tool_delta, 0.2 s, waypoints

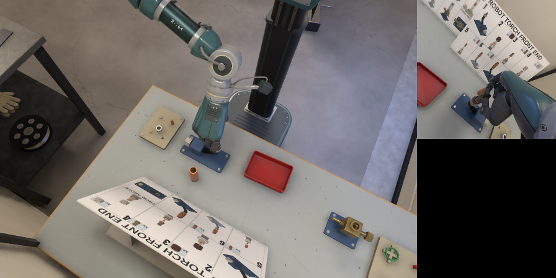R 16 710 323, 0 100 0, -32 0 -95, 0, tips 18 34 106, 20 54 108, 6 44 66, -9 40 59, -21 40 54. Camera 863, 0 91 42, 100 1 0

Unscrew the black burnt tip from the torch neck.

R501500500501501450500t500507497i501491495m500500497r500501498l500501498
